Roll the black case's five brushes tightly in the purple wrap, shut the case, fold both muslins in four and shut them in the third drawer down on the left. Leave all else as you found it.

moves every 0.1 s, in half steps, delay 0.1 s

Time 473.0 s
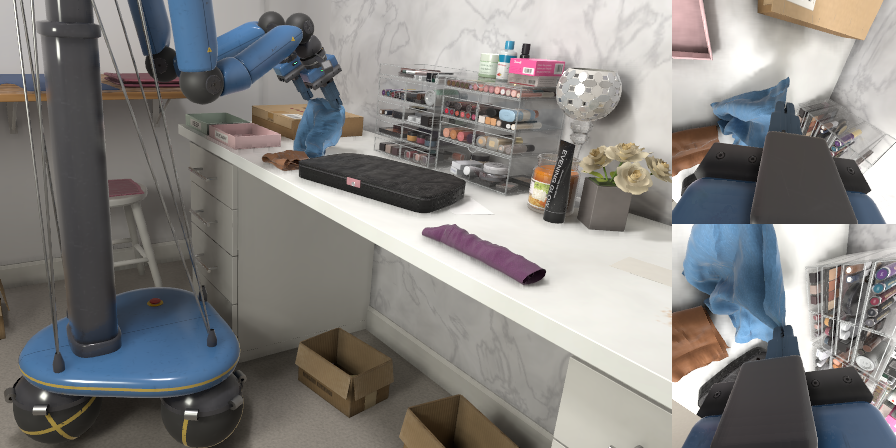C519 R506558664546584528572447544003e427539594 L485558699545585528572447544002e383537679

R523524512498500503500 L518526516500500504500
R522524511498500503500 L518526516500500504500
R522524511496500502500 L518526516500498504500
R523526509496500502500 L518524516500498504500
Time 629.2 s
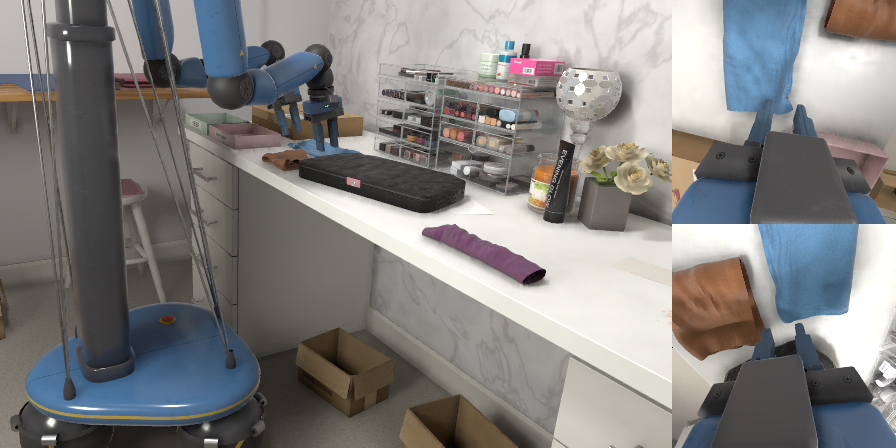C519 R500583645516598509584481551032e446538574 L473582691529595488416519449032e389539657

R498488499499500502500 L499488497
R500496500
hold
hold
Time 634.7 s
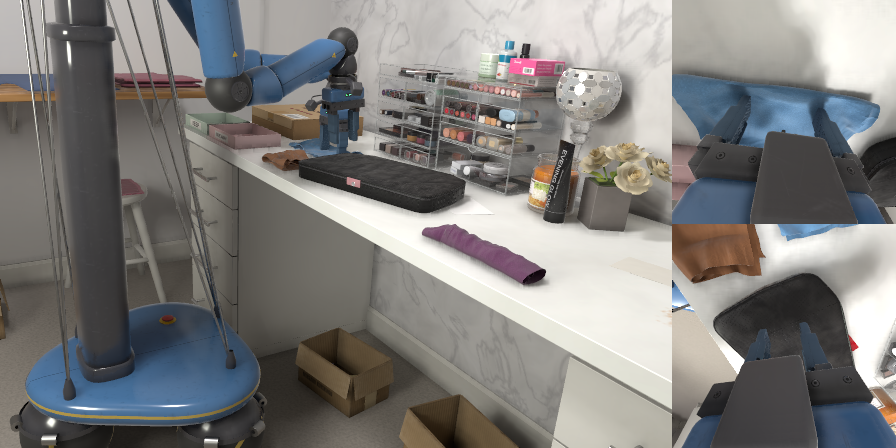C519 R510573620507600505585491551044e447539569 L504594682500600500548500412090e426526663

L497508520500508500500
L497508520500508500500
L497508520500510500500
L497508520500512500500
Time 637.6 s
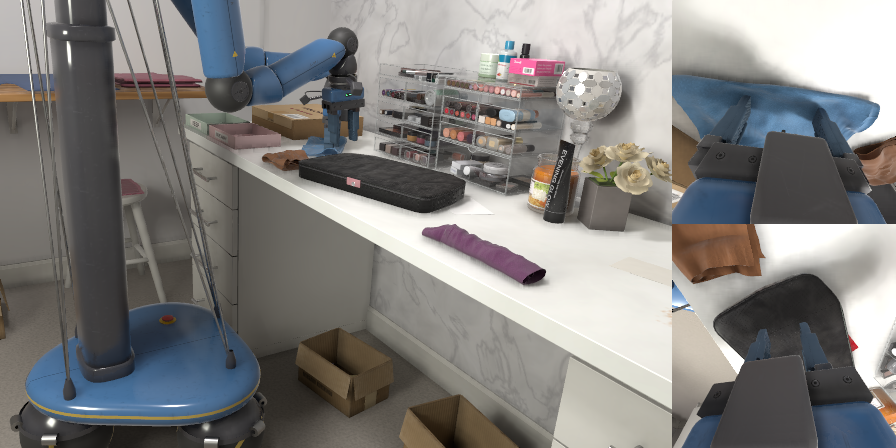C519 R510573620507600505585491551044e447539569 L503594694500600500482500402090e428524669

L498508499499518502500
L498508499499518502500
L497508498500516500500
L493508496500516500500
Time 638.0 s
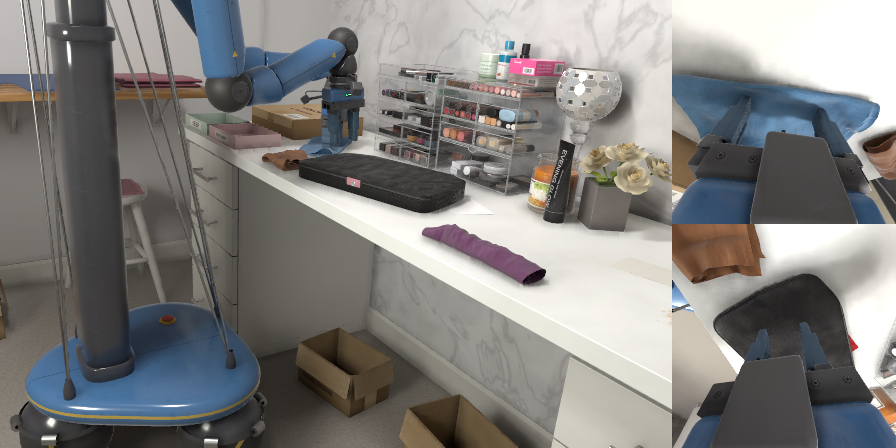C519 R510573620507600505585491551044e447539569 L503594694500600500469500405090e428524669

L492508495499518502500
L492508495499518502500
L492508495499518502500
L492508495499516502500
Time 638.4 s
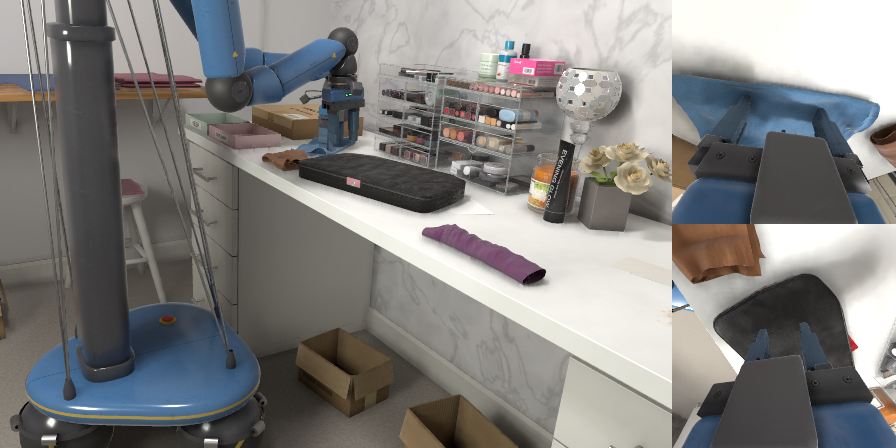C519 R510573620507600505585491551044e447539569 L502594693500600500457500410090e427525668

L492508495499516502500
L492508495499518502500
L492510495500518500500
L490510494500516500500
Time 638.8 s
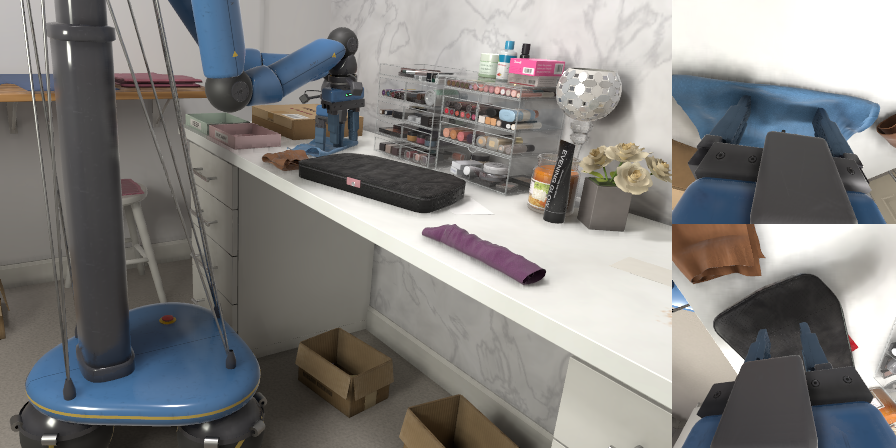C519 R510573620507600505585491551044e447539569 L501594692500600500446500416090e426526667

L490510494499516502500
L492510495499518502500
L492508495499518502500
L490508494499516502500
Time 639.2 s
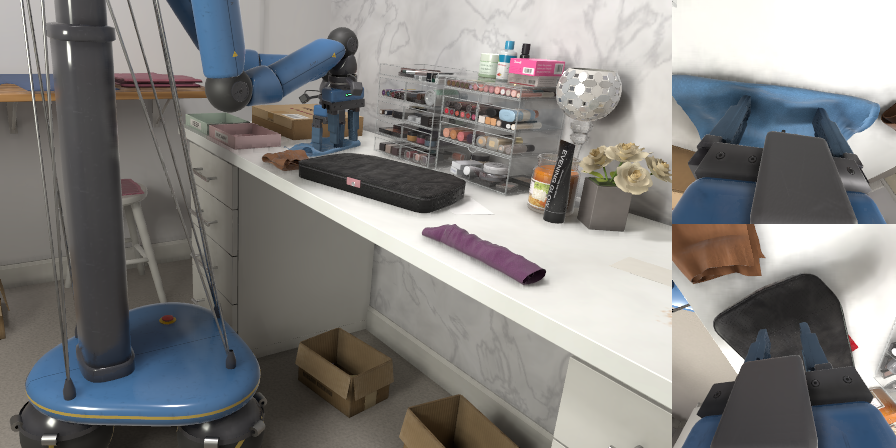C519 R510573620507600505585491551044e447539569 L500594692500600500436500423090e425527667

L488510493499516502500
L485508490499516502500
L481510488499514502500
L480510487499514502500
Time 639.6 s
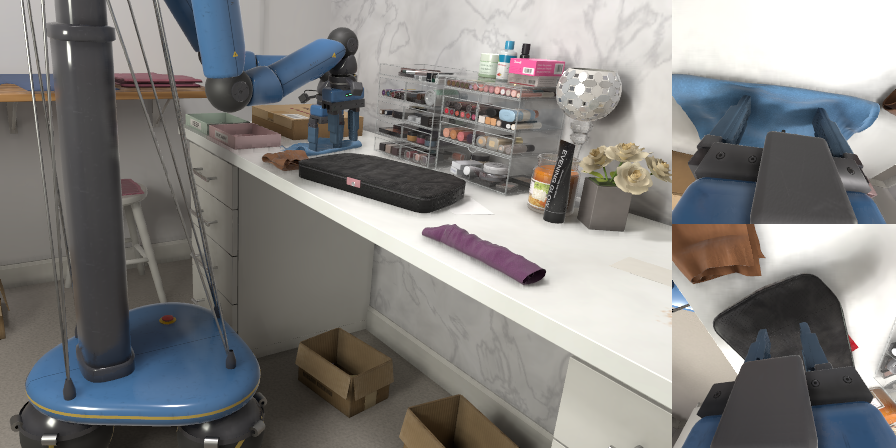C519 R510573620507600505585491551044e447539569 L498594690500600500428500431090e422528666

L479510489499514502500
L480510490499514502500
L480510490499514502500
L479508489499514502500
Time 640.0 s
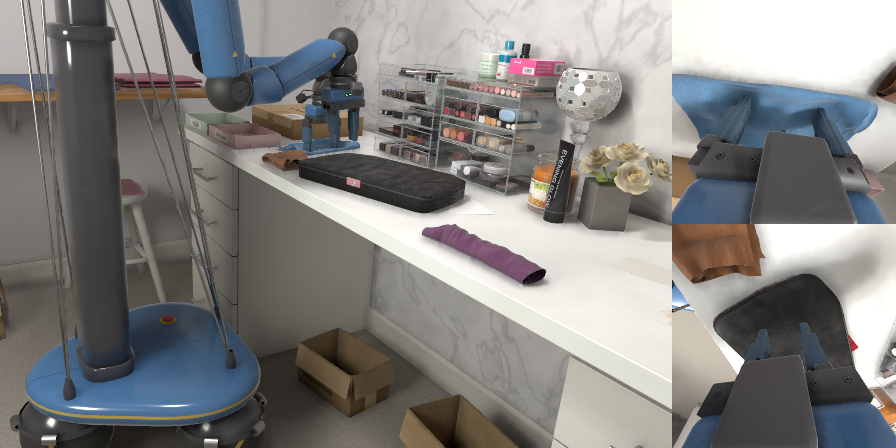C519 R510573620507600505585491551044e447539569 L495594688500600500421500438090e419530664

L479510489499514502500
L480510487499514502500
L478508486501512503500
L477508488
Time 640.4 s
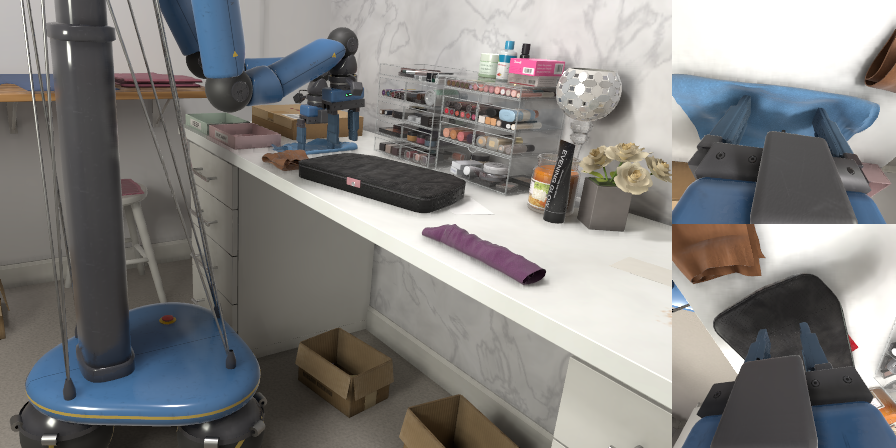C519 R510573620507600505585491551044e447539569 L491594686500600500415500447090e415532663

L477508488
L477508488
L478508486
L478508486
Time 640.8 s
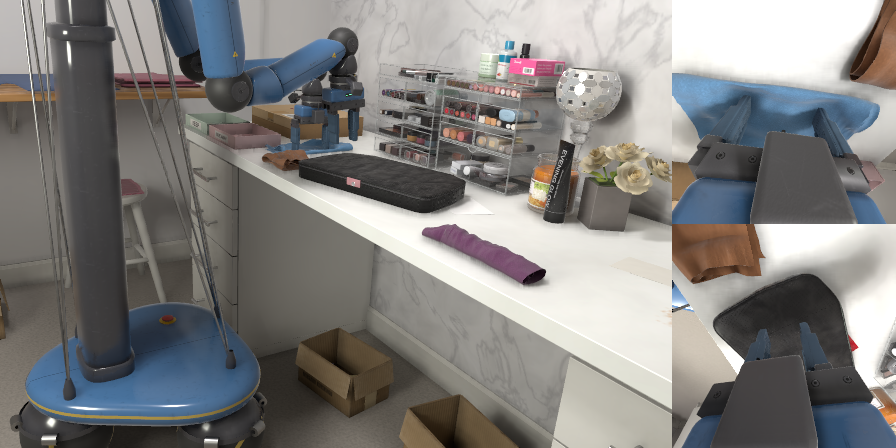C519 R510573620507600505585491551044e447539569 L487594683500600500415500448090e411534661

L477508488
L477508488
L477508488
L477508488
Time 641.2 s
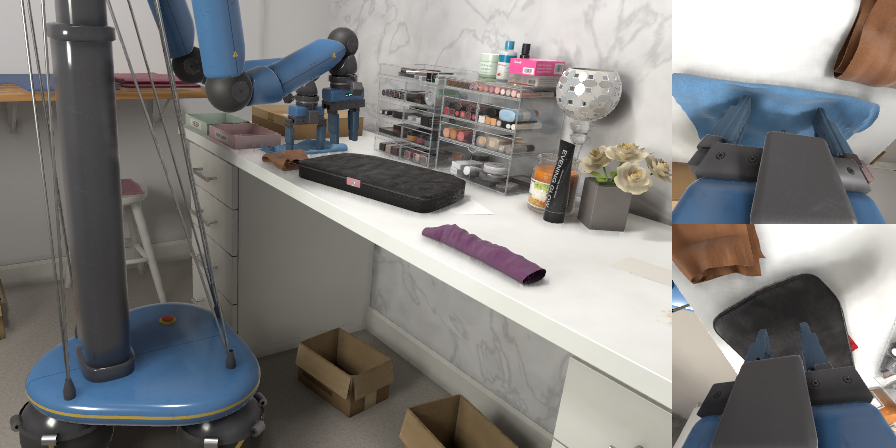C519 R510573620507600505585491551044e447539569 L483594681500600500414500448090e406535660

L475508487
L477508488
L477508488
L478508486
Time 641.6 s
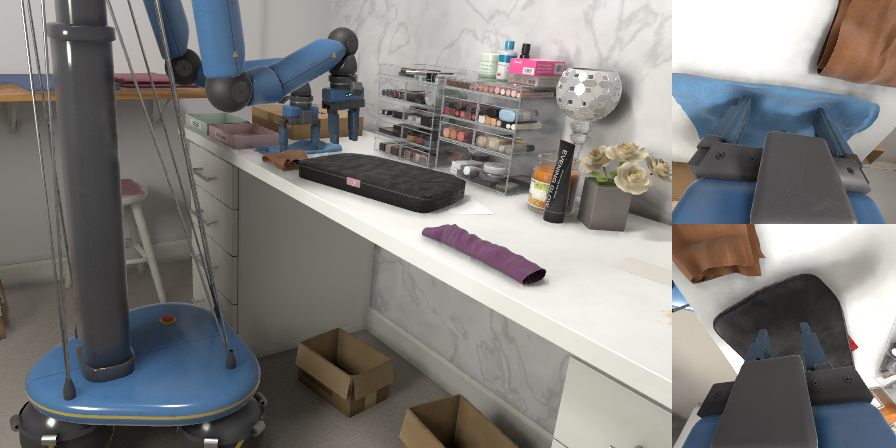C519 R510573620507600505585491551044e447539569 L479594678500600500415500448090e402537658

L478508486
L475508487
L480508490
hold
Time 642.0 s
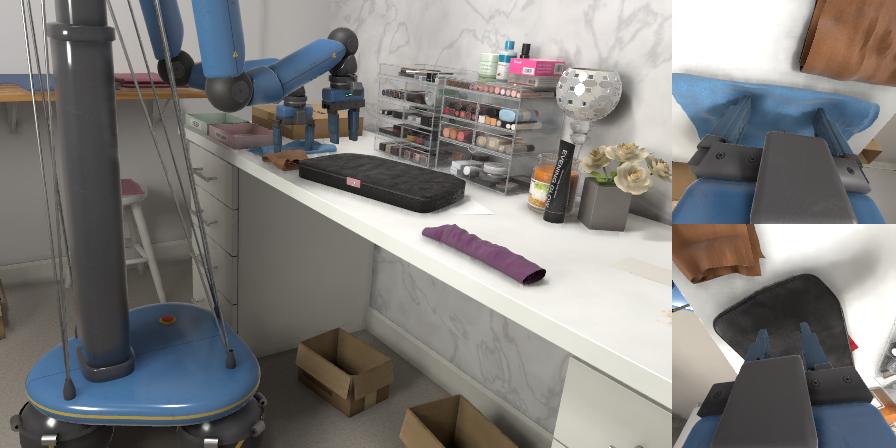C519 R510573620507600505585491551044e447539569 L475594676500600500414500448090e398538657

hold
hold
L498488499
L495476497
L497468498498500499500
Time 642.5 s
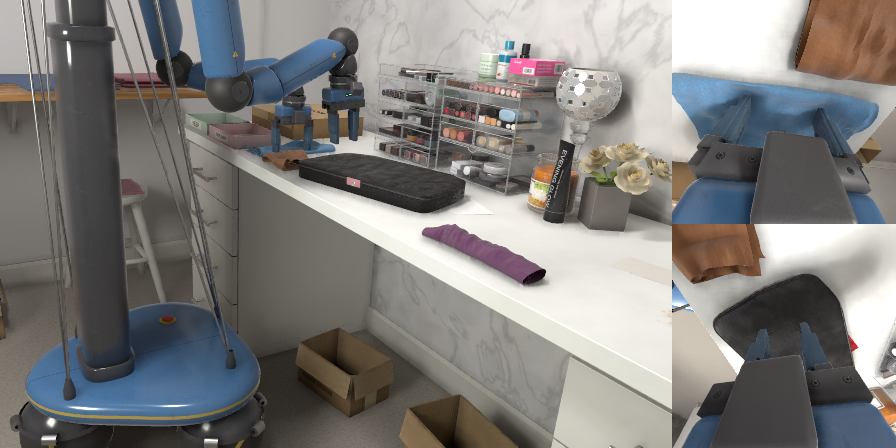C519 R510573620507600505585491551044e447539569 L474593675499600500414499448090e397538656

L497468501498500499460
L503474514497500498460
L509484531493500496460
L509490539490500496500
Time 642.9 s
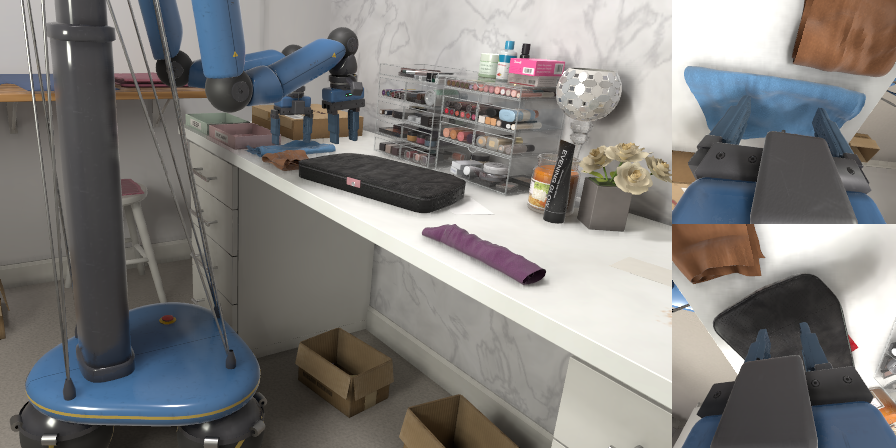C519 R510573620507600505585491551044e447539569 L474587676501600499414500448090e397538657

L509490539492500495500
L510488537492500495467
L508488536492498495500
L507488538492500495500
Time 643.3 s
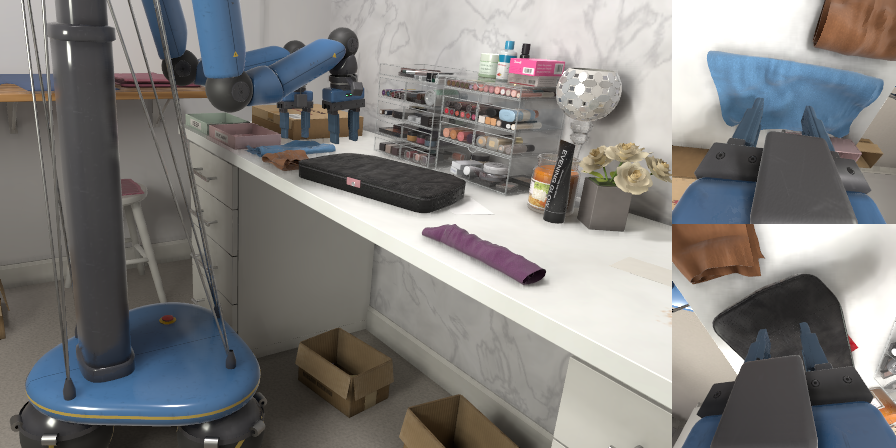C519 R510573620507600505585491551044e447539569 L476584685504600492414499448049e400537660

L509488539493500496500
L509488539493500496500
L507490538492500495500
L508488536492500495500
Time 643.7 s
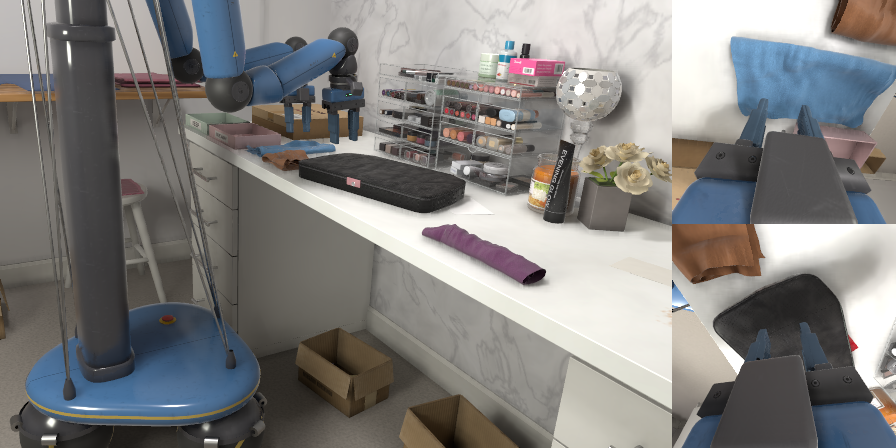C519 R510573620507600505585491551044e447539569 L478582693508599485415499448045e403536665

L508488533493500496500
L505492522
L502498508498500499500
L500500500
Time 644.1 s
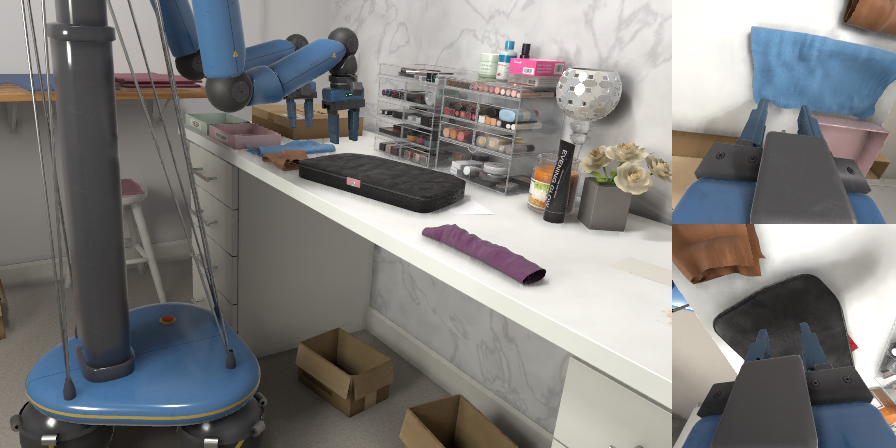C519 R510573620507600505585491551044e447539569 L479580700511597480414499448045e406534669

hold
hold
hold
R494500520502498501503 L503502499
R491502541502498504500 L506504499
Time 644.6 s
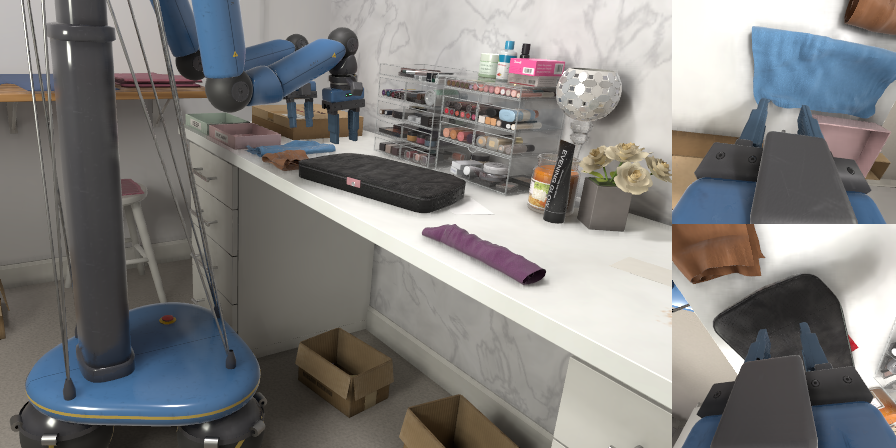C519 R510573620507600505585491551044e447539569 L479580700511597480414499448045e406534669

R488502549502500504500 L508504498
R488500549502500504500 L507506500
R489500547502500504503 L507506500501500498500
R490500546504500505500 L507504500
